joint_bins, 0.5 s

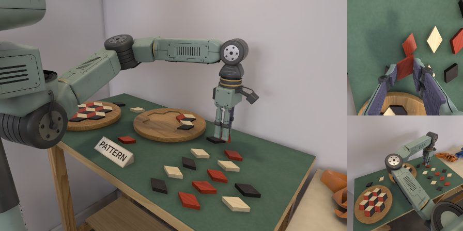R joints -18 108 85 95 71 93 12, 671 -271 934, 0 0 -100, -100 -1 0, 33. Torso joints 616. Base. Camera 21 -563 1270, 73 56 -38, 62 -79 3

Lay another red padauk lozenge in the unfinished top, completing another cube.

67 118 111 158 133 137 220 52 128 128 128 128
